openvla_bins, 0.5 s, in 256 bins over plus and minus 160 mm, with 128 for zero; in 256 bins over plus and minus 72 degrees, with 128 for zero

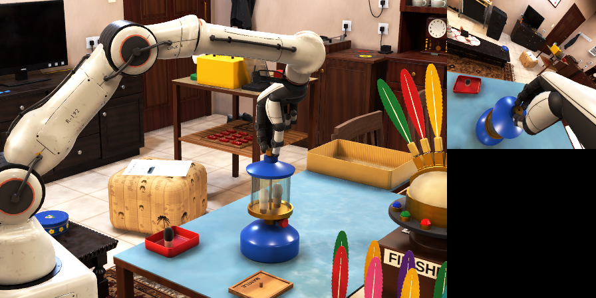R 122 -6 1674, -1 96 28, -30 -27 91, 20, tips 21 44 176, 33 85 178, 9 85 178, -14 57 92, -30 55 83. Camera 1549, 0 -96 -29

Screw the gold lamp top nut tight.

128 129 128 128 191 146 7 129 132 127 128 126 127 127 125 127 128 129 123 128 129 124
